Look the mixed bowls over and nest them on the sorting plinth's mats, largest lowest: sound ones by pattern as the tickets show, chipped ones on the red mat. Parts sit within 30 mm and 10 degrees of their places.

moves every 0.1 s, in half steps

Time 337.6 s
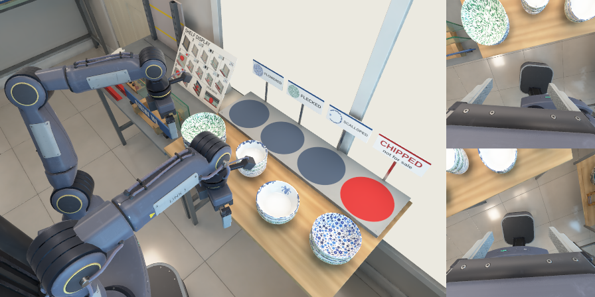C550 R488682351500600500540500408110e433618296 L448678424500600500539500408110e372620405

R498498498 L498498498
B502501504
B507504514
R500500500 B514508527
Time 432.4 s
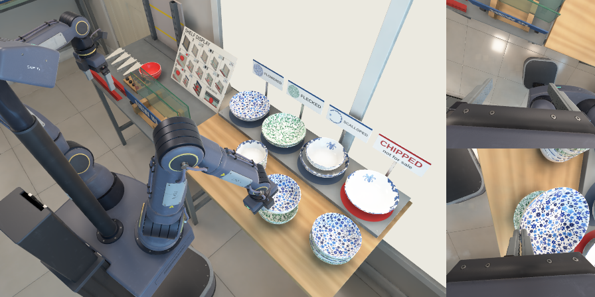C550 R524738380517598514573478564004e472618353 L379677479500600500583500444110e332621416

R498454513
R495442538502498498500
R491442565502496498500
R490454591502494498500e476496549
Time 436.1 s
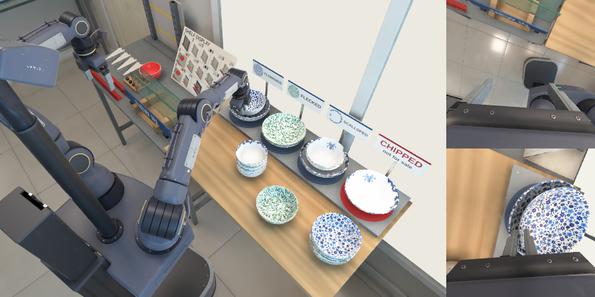C550 R511747507510598519545478586013e469670428 L378677479500600500583500444110e332621416

hold
hold
hold
R499498496
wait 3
R499476492e492490499
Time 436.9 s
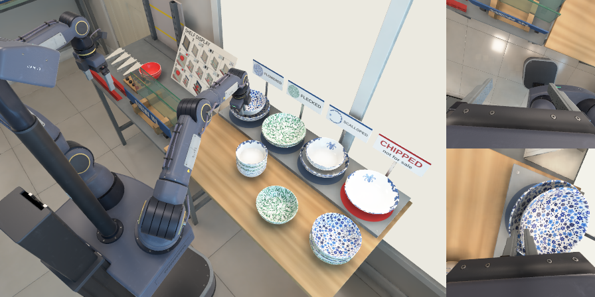C550 R511747507510598519545478586013e469670428 L378677479500600500583500444110e332621416

R495454485
R495438460
R498440433500504500500
R500456411500506500500
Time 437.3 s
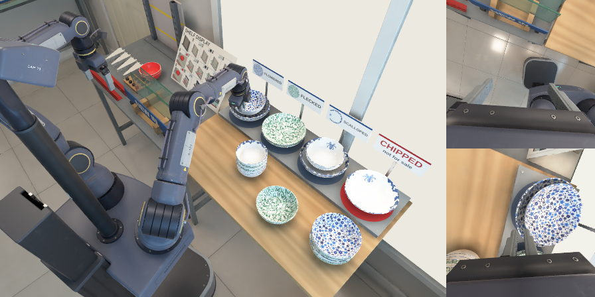C550 R510736499511598519546478586013e465657423 L378677479500600500583500444110e332621416

R499476396498506500500
R502488388498508500500e484424444
R504496386498510500500e486434444
R504500386498510502500e492444443
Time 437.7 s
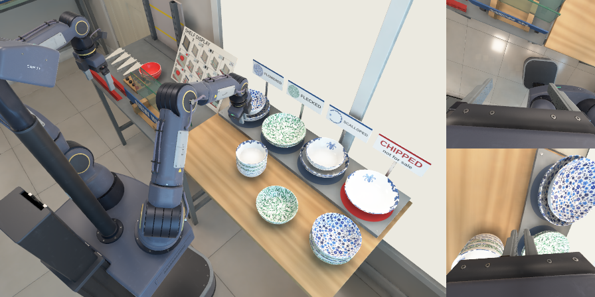C550 R510733477512598518551478583013e461639410 L378677479500600500583500444110e332621416

R504504387498510502500
R502504388498510500500
R502504388498510500500
R502502390498510500500
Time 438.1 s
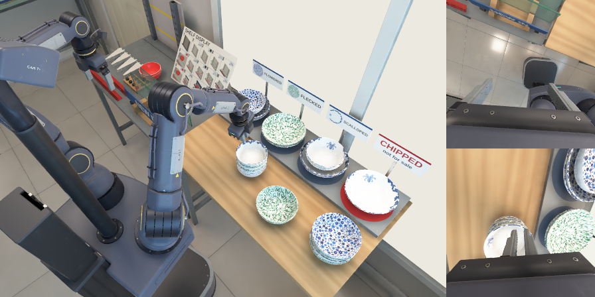C550 R511734455512598517557479580013e461629396 L378677479500600500583500444110e332621416

R504504389498510500500e500468443
R504504389498510500500e500470443
R502504388498512500500e505472438
R502504388498512500500e506476434
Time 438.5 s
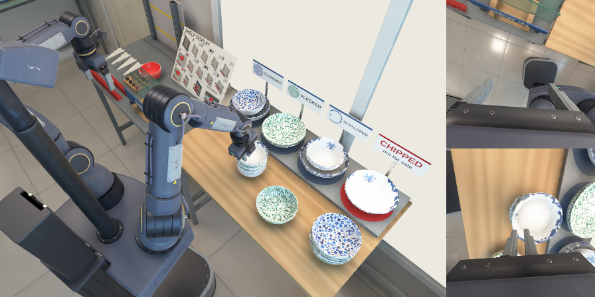C550 R511735429513598515564480574013e462622383 L378677479500600500583500444110e332621416

R502504388498510502500e506480434
R502504388498510502500e508482431
R504504389500510500500e507484430
R505508391500508500500
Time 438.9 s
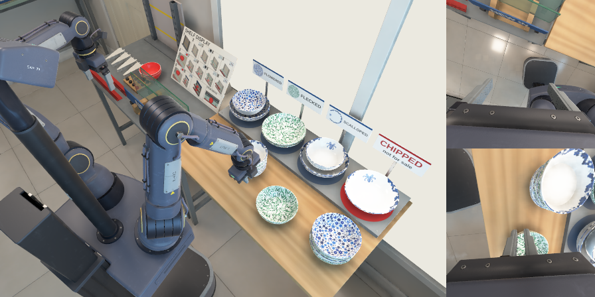C550 R512736405514598515569480569013e464618367 L379677479500600500583500444110e332621416

R503514392498508500500
R503524394498508500500
R502534402498506500500
R502540433498504498500
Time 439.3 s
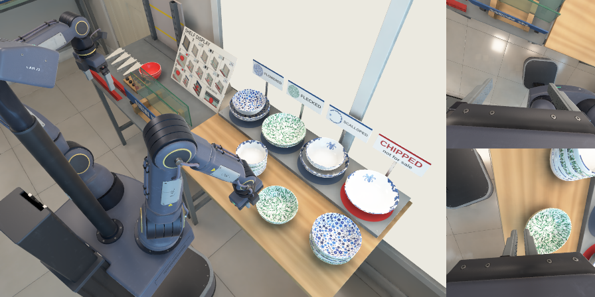C550 R513741382514598514573481566013e468618353 L379677479500600500583500444110e332621416

R501540463
R501526484
hold
R500500500
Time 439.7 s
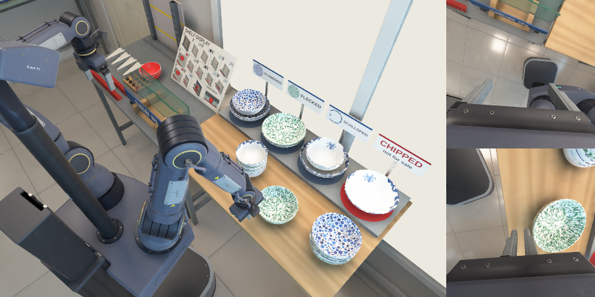C550 R513747378514598513573481565013e473619355 L379677479500600500583500444110e332621416

hold
hold
hold
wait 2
R498498500
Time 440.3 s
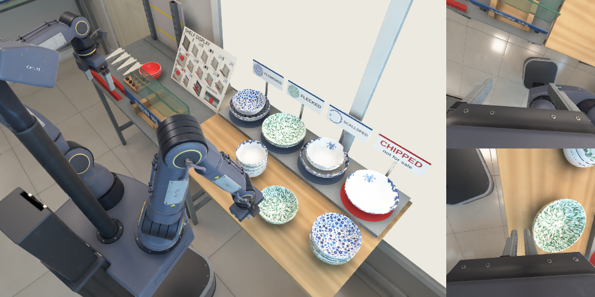C550 R513747378515598512573481565013e473619355 L379677479500600500583500444110e332621416

hold
hold
R500500498
hold
R510500500
